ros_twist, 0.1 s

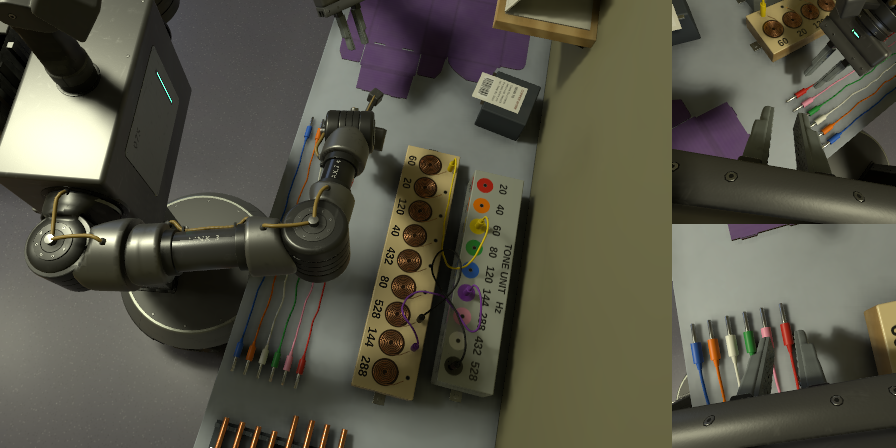R 505 149 76, 9 49 -87, 99 -17 0, 22. L 478 300 213, 39 -55 -74, -82 -57 0, 22. Base. Camera 495 -482 1138, -3 36 -93, 100 8 0

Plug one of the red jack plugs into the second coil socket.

right_twist: {linear: {x: 0.006, y: 0.021, z: -0.084}, angular: {x: 0.44, y: -0.05, z: 0.00}}
right_gripper: {position: 0.023}
left_twist: {linear: {x: 0.000, y: 0.000, z: 0.000}, angular: {x: 0.00, y: 0.00, z: 0.00}}
left_gripper: {position: 0.022}
cmd_vel: {linear: {x: 0.000, y: 0.000}, angular: {z: 0.00}}
